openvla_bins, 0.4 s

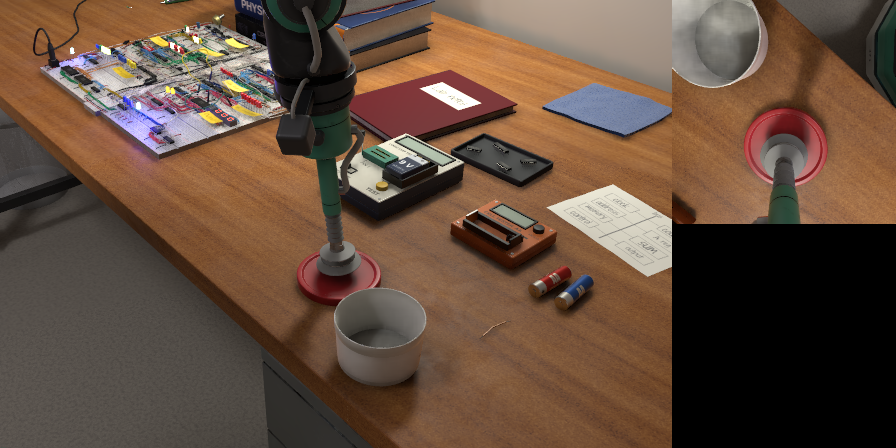R 3 38 749, 10 83 54, -99 4 13, 40. Camera 470, 0 -83 -56

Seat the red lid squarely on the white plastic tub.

129 140 137 128 128 128 255
